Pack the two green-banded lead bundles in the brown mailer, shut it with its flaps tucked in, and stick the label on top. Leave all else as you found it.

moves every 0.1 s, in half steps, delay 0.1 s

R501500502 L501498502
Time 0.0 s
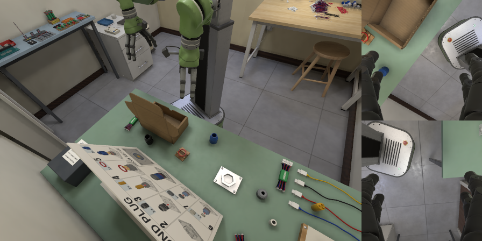C553 R443608442510599489440497420126t518426647i518574647m482574647r482426647e462568519 L496607377487599498497502600126t518574647i518426647m482426647r482574647e521568450

hold
Re500498500 L501500502e501510497
Re500496500 Le499518496
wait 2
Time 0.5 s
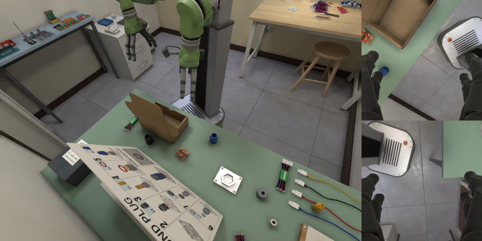C553 R443608442510599489440497420126t518426647i518574647m482574647r482426647e462567519 L496607377487599498497502600126t518574647i518426647m482426647r482574647e521570449

hold
B499500501
B495504509
B487510524
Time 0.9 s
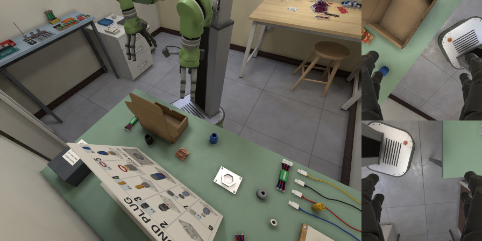C553 R445609441510599489441497419126t518426647i518574647m482574647r482426647e463567518 L499607377487599497496502600126t518574647i518426647m482426647r482574647e522570450

B477516540
R512496499 B468521553
B463524562
B460525567
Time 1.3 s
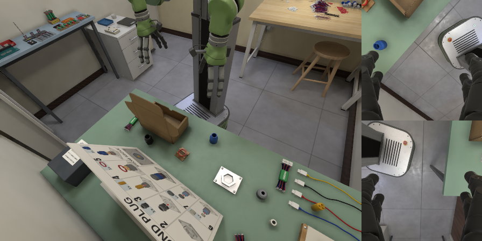C553 R467608433512599491453497412126t518426647i518574647m482574647r482426647e474567513 L530607377488599496482502598126t518574647i518426647m482426647r482574647e543570453

B461525567
B464523561
B471519551
B479514537
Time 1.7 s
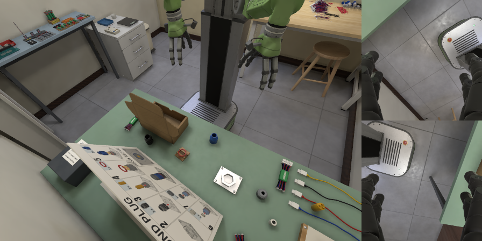C553 R498608429512599493470497405126t518426647i518574647m482574647r482426647e489567507 L570607385488599493464502593126t518574647i518426647m482426647r482574647e568570461

B488508522
hold
hold
hold
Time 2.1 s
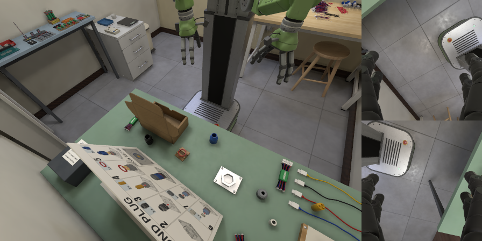C553 R503608428513599493474497404126t518426647i518574647m482574647r482426647e492567506 L577607388488599493460502592126t518574647i518426647m482426647r482574647e573570464

hold
hold
hold
hold
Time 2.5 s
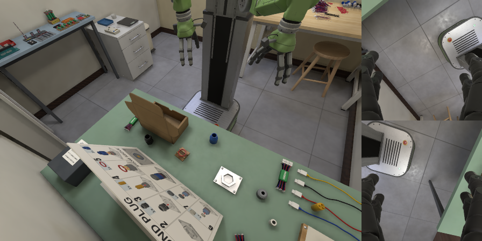C553 R503608428513599493474497404126t518426647i518574647m482574647r482426647e492567506 L577607387489599493460502592126t518574647i518426647m482426647r482574647e573570464

hold
hold
hold
R497506499496492505500t500505500i500495500m500495500r500505500 L502506489498510494500t500495500i500505500m500505500r500495500
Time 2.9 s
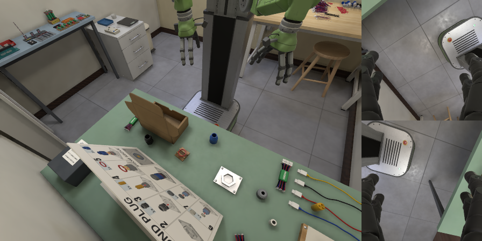C553 R503608428513599493474497404126t518426647i518574647m482574647r482426647e492567506 L577607387489599493460502592126t518574647i518426647m482426647r482574647e573570464

R496512498492482513500t500510500i500490500m500490500r500510500 L507514475497520485500t500489500i500511500m500511500r500489500
R492518498489470522500t500511500i500489500m500489500r500511500 L512522460494530477500t500488500i500512500m500512500r500488500
R485524496486462529500t500510500i500489500m500489500r500511500 L515526448492538471500t500490500i500511500m500511500r500489500
R479522490486458532500t500507500i500489500m500489500r500511500 L518526441492544467500t500493500i500511500m500511500r500489500
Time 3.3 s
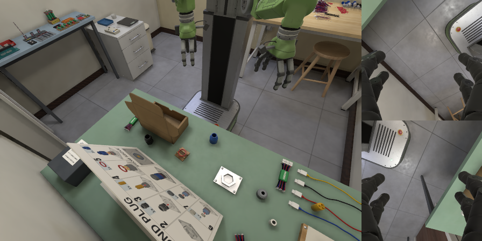C553 R501612427500599487496487401107t518438647i518561647m482561647r482439647e492568509 L580612379502600491482509598106t518561647i518439647m482439647r482561647e574572458

R471520486485456535500t500506500i500489500m500489500r500511500 L518522439491546465500t500495500i500511500m500511500r500489500
R465516485486456536500t500505500i500489500m500489500r500511500 L520518438492546464500t500495500i500511500m500511500r500489500
R463512485487456538500t500506500i500489500m500489500r500511500 L521514439492546464500t500494500i500511500m500511500r500489500
R461506483490458538500t500507500i500489500m500489500r500511500 L522508441493544461500t500493500i500511500m500511500r500489500
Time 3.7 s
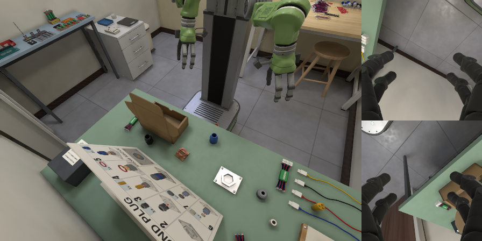C553 R493616423480595474533481407086t518446647i518548647m482548647r482452647e491570514 L585617365524595481519514597086t518554647i518452647m482452647r482548647e574573452

R457502484491458540500t500508500i500489500m500489500r500511500 L522504441493544461500t500492500i500511500m500511500r500489500
R457498484492458542500t500509500i500489500m500489500r500511500 L522500441494544460500t500491500i500505500m500505500r500495500
R457496484495460542500t500509500i500488500m500488500r500512500 L525498444497544461500t500491500i500504500m500504500r500496500
R454492483498462543500t500509500i500489500m500489500r500511500 L524494447499544460500t500491500
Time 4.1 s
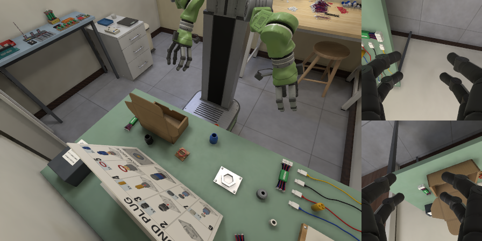C553 R483616418463584461564492424063t518457647i518535647m482535647r482465647e490570518 L590617351542585468553506585066t518543647i518461647m482461647r482539647e574574447

R454488483499462544500t500509500i500494500m500494500r500506500 L524490447498542458500t500499499i500508499m500508499r500492499
R455486485500464546500t500512500i500496500m500496500r500504500 L524488450499542457500t500491498i500519496m500519496r500481496
R455484485503464547500t500503499i500494498m500494498r500506498 L523486452502542457500t500498500i500502500m500502500r500498500
R456484486503466547500t500511497i500481494m500481494r500518494 L524484454504540456500i500494501m500494501r500506501
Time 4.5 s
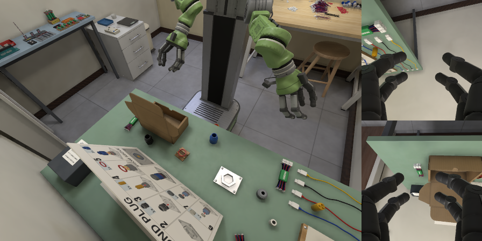C553 R473612413450570449582518445043t518468647i518527647m482527647r482473647e489570521 L595615339554570453575484564046t518535646i518473645m482473645r482527645e573575444

R459484487506466547500t500504500i500501500m500501500r500499500 L524482457503538454500
R461482486509468548500t500508499i500495499m500495499r500506499 L523482460504538453500
R462480487510470549500t500499502i500510503m500510503r500491503 L523482462505536455500
R466480489510470549500t500499500 L521484464507536454500
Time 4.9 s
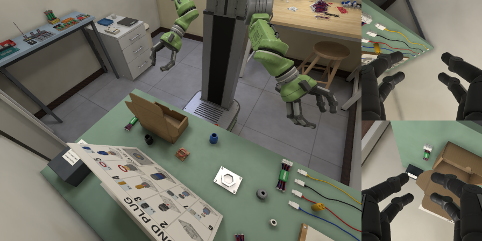C553 R463608410442554439580551468031t518475646i518521645m482521645r482479645e490570524 L600611329560553440580455540058t518537647i518463647m482463647r482537647e573576443

R466480489511470548500 L519484465509536453500
R469480490512472550500t500499500 L517484469509534453500
R472482490514472551500i500501500m500501500 L517486471507534454500
R473486492515474550500 L513488474509534453500
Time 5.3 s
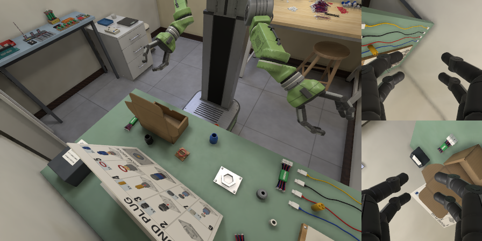C553 R456603406439536429556582493040t518472647i518528647m482528647r482473647e491570527 L604607320557535426564424513058t518537647i518463647m482463647r482537647e574576443

R473486492517474549500 L512488475509534453500
R476488490517474549500 L510490476509536453500
R479490490517474549500 L508494480509536453500
R479492490517474549500 L503498483506538457500
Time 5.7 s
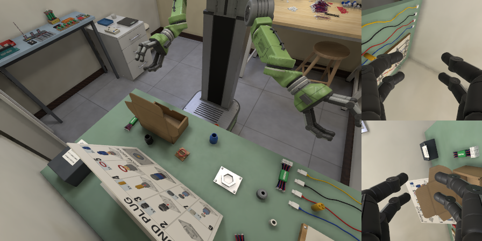C553 R451601404442525422526596511040t518472647i518528647m482528647r482473647e494570528 L606605314548523415537407496058t518537647i518463647m482463647r482537647e575577443

R478494489516472547500 L499498484503540459500
R475494481511466544500 L493496486501544463500
R472492473508460540500 L488492489499548467500
R474480469505458538500 L482482491494550467500
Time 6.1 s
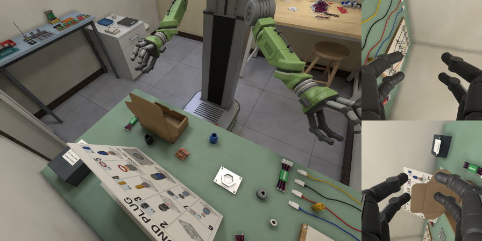C553 R446600399456516411489597523040t518472647i518528647m482528647r482473647e499571525 L604604310523514404507401487058t518537647i518463647m482463647r482537647e576577444

R477466467501458540500e505510455 L474474494493550468500
R483460468502458542500e494512453 L469468497493548466500
R490462471508462543500 L466468499495544462500
R494476477515466543500 L467474498498540458500
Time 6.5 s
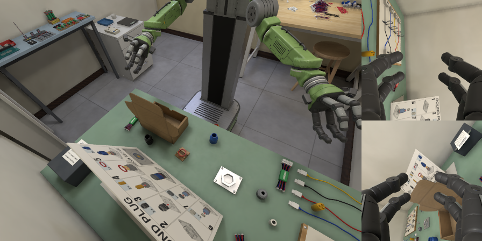C553 R443592391481509402453587517040t518472647i518528647m482528647r482473647e498572515 L597599309492509401476403494058t518537647i518463647m482463647r482537647e578576443

R493490483520470547500 L470484502500538454500
R492500488525474546500 L472490502501536453500
R490504492527476547500 L475494503503534452500
R485508496529478546500 L478500503503532452500
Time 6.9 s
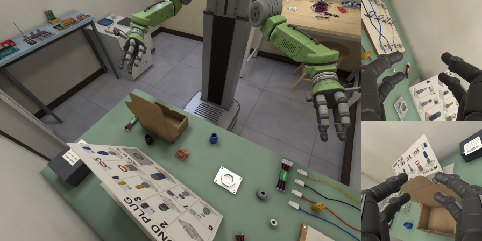C553 R442592388496522403423562517040t518472647i518528647m482528647r482473647e493571508 L590597309470517406443418503058t518537647i518463647m482463647r482537647e580575439

R479508498531480544500 L481500504505532451500
R473504499532480543500 L483502504505532451500
R471494500532480543500 L488498504506530452500
R471486500532480543500 L492496503507530451500
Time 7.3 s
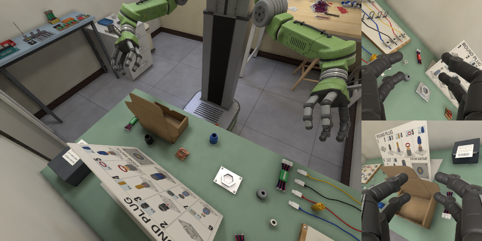C553 R435593387499546411404524513040t518472647i518528647m482528647r482473647e488568502 L585598310458536417417447518058t518537647i518463647m482463647r482537647e582573434

R471478500528482541500 L496492501506530449500
R477472499523486533500 L499486498506532449500
R484472499516488523500 L498478497507532451500
R493482500508494512500 L498466494506530452500
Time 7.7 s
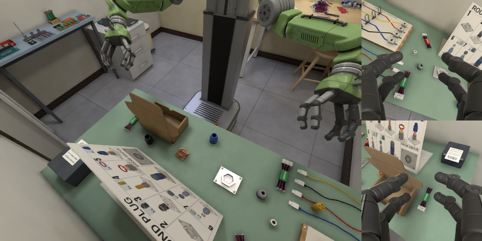C553 R431589387496558419400502506040t518472647i518528647m482528647r482473647e483565496 L585597309457554428410475535058t518537647i518463647m482463647r482537647e584569427

R499494503502498503500 L494458492504528456500
L493458493501524466500
R499498503 L491466494500518476500
L493480497501510487500
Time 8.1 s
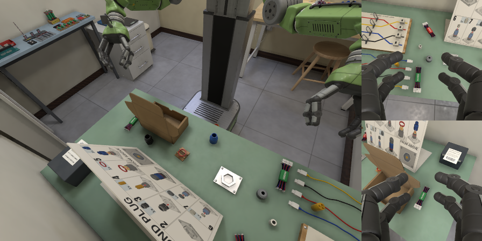C553 R431588387496559419400500505040t518472647i518528647m482528647r482473647e482565495 L584589307461567436414500552058t518537647i518463647m482463647r482537647e585564420

hold
hold
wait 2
R501498504 L501496504
L499496506
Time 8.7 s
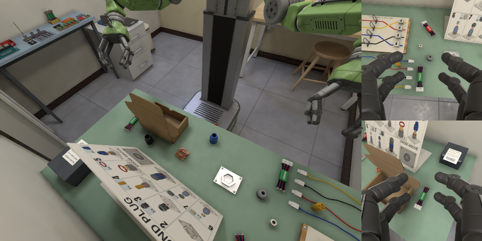C553 R431588387496559419400500505040t518472647i518528647m482528647r482473647e483565496 L584588307461567437415500552058t518537647i518463647m482463647r482537647e585564419

R499498506
hold
R499498503
hold
R501502502e499498498 L499500503e501510497
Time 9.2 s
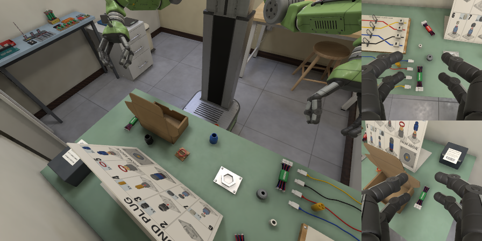C553 R431588387496559419400500505040t518472647i518528647m482528647r482473647e483565496 L584588308461567437415500552058t518537647i518463647m482463647r482537647e585564419

R499510503e499510498 L499508503e501516497
R499522503e499528498 L499520503e500524500
R499530503e499536498 L499530503e500534500
R499542503e499544498 L499542503e500546500
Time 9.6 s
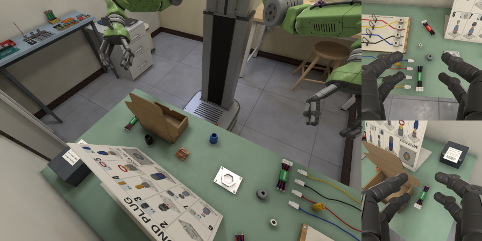C553 R431592387496559419400500505040t518472647i518528647m482528647r482473647e483570496 L584592308461567437414500552058t518537647i518463647m482463647r482537647e585569419

R499550503e499550498 L499550503e500550500
R499558503e500552500 L499556503e499550503
R499554503e500548500 L499552503e498548501
R499548503e500546500 L501548504e500548500
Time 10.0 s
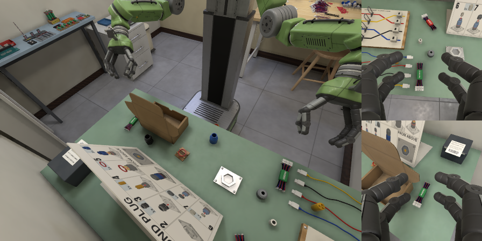C553 R431604387496559419400500505040t518472647i518528647m482528647r482473647e483580496 L584603308461567437415500552058t518537647i518463647m482463647r482537647e585580419

R499544503e499546498 L499542503e500546500
R501542504e499544498 L501540502e499544498
R499540503e499544498 L501538502e499544498
R499544503e499544498 L499542503e500544500
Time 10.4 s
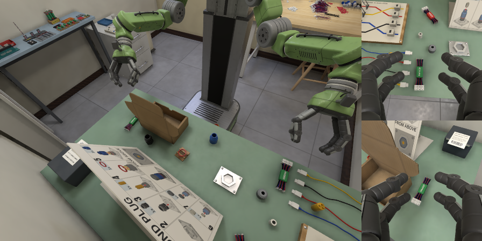C553 R431615387496559419400500505040t518472647i518528647m482528647r482473647e483590496 L584615308461567437414500552058t518537647i518463647m482463647r482537647e585590419

R501542502e499544498 L499540503e500542500
R501542502e499542498 L499540503e500542500
R499540503e499542498 L499540503e500542500
R499540503e499542498 L499538503e500542500
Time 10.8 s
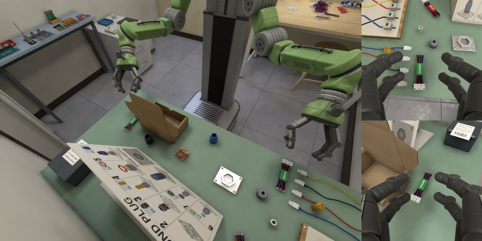C553 R431623387496559419400500505040t518472647i518528647m482528647r482473647e483600496 L584623308461567437415500552058t518537647i518463647m482463647r482537647e585599419

R499538503e499542498 L499538503e499542498
R499538503e499542498 L499538503e499542498
R499532503e499540498 L499532503e501540497
R499522503e499532498 L501520502e501532497
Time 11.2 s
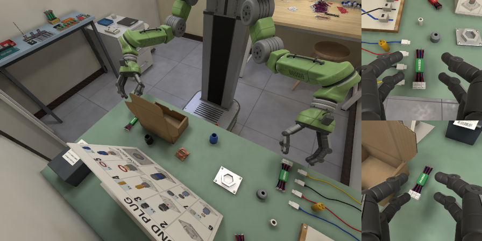C553 R431632387496559419400500505040t518472647i518528647m482528647r482473647e483609496 L584632308461567437415500552058t518537647i518463647m482463647r482537647e585609419

R499510503 L501508502e501516497
hold
R499500503
hold
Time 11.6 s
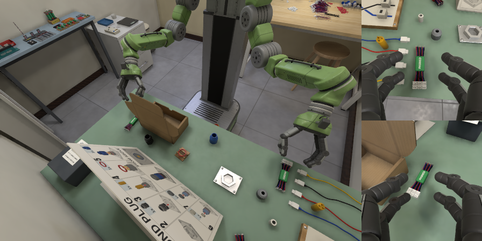C553 R431634387496559419400500505040t518472647i518528647m482528647r482473647e483611496 L584634308461567437414500552058t518537647i518463647m482463647r482537647e585611419

hold
R500504486 L494512492t500499500i500501500m500501500r500499500
R500508468 L490526482t500493500i500507500m500507500r500493500
R502518450 L485540471499500498500t500488500i500512500m500512500r500488500
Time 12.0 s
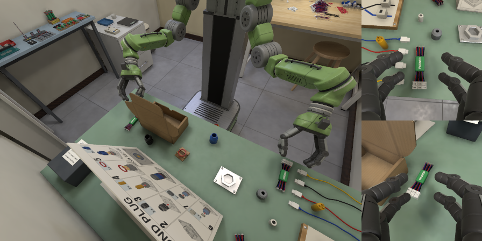C553 R431634385496559419400500505040t518472647i518528647m482528647r482473647e481611493 L583636306461567437415500552057t518537647i518464647m482464647r482536647e585611417

R501530438 L482552466t500497499i500505499m500505499r500495499
R499542442 L484550470t500488497i500518496m500518496r500482496
R498550455 L486542480t500496500i500504500m500504500r500496500
R499546474 L492534491t500493499i500510498m500510498r500490498
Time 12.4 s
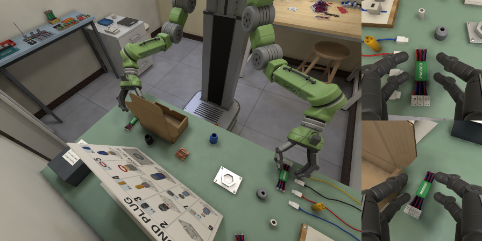C553 R431642372497559419400500504040t518472647i518528647m482528647r482473647e477611485 L580646299462567437415500552032t518525645i518477645m482477645r482522645e585610413

R499534488 L496524498t500484495i500521492m500521492r500479492
R499526496 L498512501t500501501i500497501m500497501r500503501
R499522496 Lm500493502r500507502
R499512498 L499504503m500492503r500508503
